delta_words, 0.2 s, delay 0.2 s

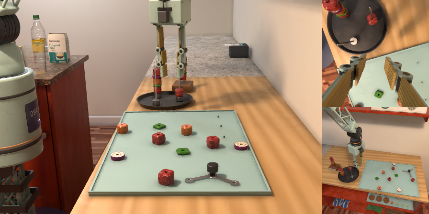R 30 275 1300, 0 100 1, 89 0 -46, 49. Base. Camera 1308, -1 30 95, 100 3 0

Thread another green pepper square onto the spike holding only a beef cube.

R left 23 down 38 near 89 tipnear 1 cw 9 B500500500
